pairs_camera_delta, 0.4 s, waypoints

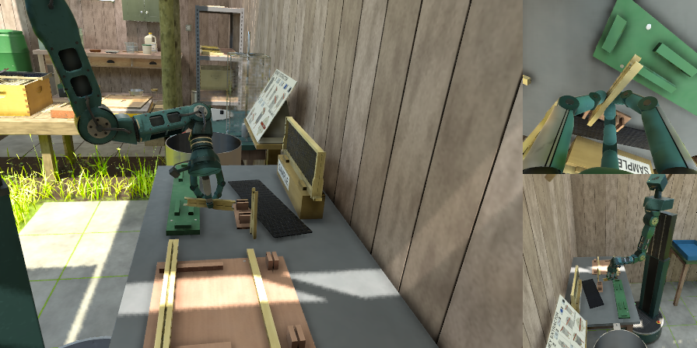R -149 78 1055, 8 91 40, -15 -39 91, 7, tips 0 -15 153, 9 5 151, -9 5 151. Base. Camera 554, 5 -92 -38

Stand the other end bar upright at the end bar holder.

position x=+25 y=-26 z=+19 rotation rx=+16.2 ry=+18.1 rz=+11.5 grip=-7 thumb thumb_x=+0 thumb_y=+14 thumb_z=-7 index index_x=-11 index_y=-6 index_z=-7 middle middle_x=+11 middle_y=-7 middle_z=-7 | base forward=+0 left=+0 turn_left=+0.0
